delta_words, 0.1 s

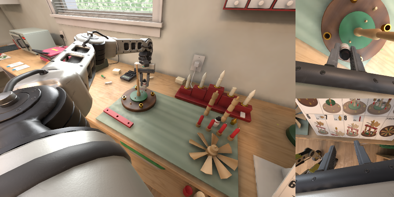R 467 233 -120, 12 87 49, 97 0 -24, 44. L -19 371 561, -3 97 -24, -99 0 14, 24. Base. Head 49 41. Camera 1328, 0 65 76, 100 0 0

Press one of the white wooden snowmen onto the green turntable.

R right 0 L left 7 down 3 near 7 tipaway 0 close 24 B500500500 E499500
